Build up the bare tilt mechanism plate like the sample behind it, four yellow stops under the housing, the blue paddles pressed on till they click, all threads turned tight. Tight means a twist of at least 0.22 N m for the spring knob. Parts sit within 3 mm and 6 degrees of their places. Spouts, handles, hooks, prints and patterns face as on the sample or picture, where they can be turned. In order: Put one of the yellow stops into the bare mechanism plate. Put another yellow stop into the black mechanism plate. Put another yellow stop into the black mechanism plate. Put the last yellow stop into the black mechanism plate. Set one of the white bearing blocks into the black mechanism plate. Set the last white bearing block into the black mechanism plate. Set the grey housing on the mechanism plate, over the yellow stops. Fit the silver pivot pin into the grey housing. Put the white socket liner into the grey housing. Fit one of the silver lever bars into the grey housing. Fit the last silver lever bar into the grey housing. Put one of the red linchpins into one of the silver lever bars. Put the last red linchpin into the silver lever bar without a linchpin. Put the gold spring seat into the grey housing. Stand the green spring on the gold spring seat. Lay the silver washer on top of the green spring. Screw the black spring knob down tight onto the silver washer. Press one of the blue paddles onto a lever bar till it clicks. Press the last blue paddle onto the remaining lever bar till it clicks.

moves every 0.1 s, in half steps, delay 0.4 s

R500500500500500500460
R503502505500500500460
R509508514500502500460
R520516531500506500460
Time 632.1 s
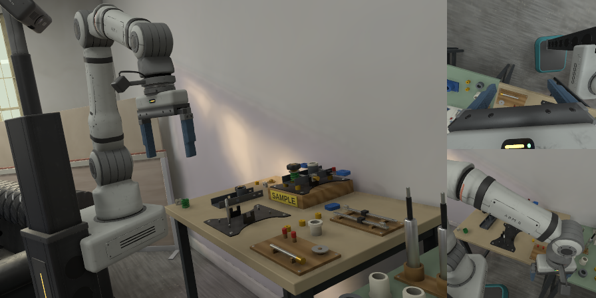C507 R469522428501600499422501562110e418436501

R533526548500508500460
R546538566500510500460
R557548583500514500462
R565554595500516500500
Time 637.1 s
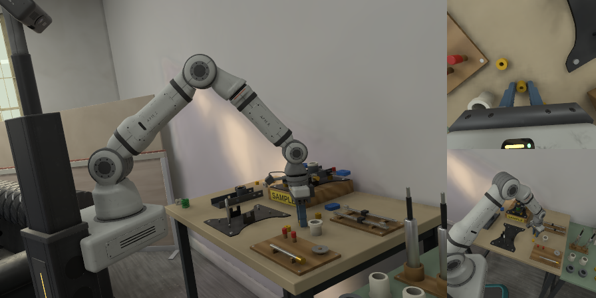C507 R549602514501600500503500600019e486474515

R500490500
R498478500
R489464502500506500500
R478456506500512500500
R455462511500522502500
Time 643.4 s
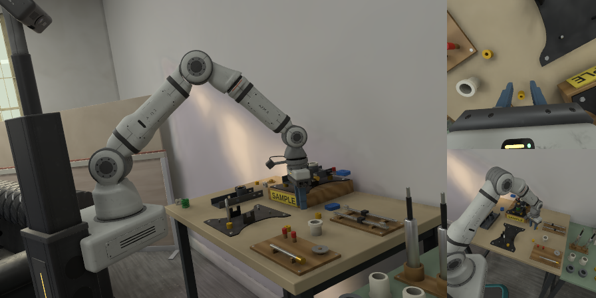C507 R557592525500600501485499599035e486473522

hold
hold
R500508500
R500518500
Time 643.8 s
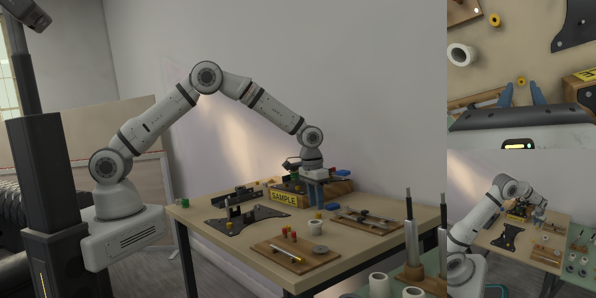C507 R565593525500600501471499596035e490479521

R500530500
R500534500
R500530500
R500522500498500498464
hold
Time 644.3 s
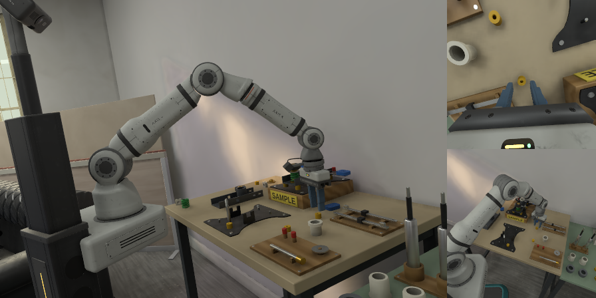C507 R565596525500600501471499596035e491481521

R500502502500500500500
R500500500
hold
hold
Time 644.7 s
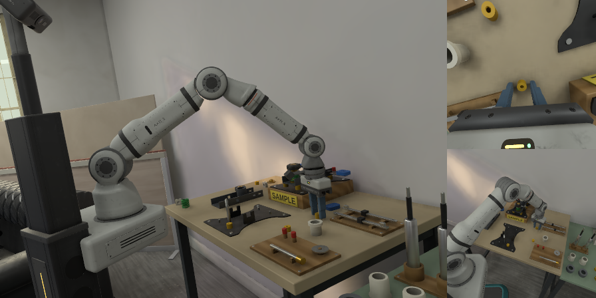C507 R565601525501600500471500596035e493484522

R500498500
R500490500
R498480500500498500500
R487470502500492500500
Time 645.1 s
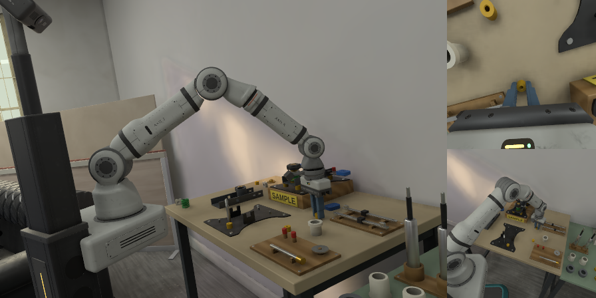C507 R565601525501600500471500596017e493484522

R474466505500484500500
R453464511500470500500
R431464517500458500500
R410460521500446500500
